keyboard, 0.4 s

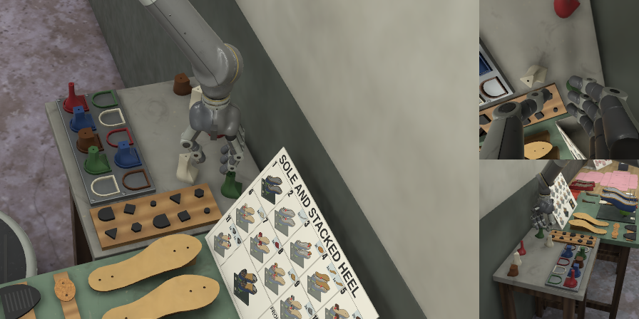R 99 1337 1207, 6 100 -1, 100 -6 -3, 32, tips 0 -29 176, 30 26 178, 0 26 178, -30 26 178. Base. Camera 1437, 9 74 67, 99 -12 0

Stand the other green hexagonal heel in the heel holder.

> d35 f5 s15 e4
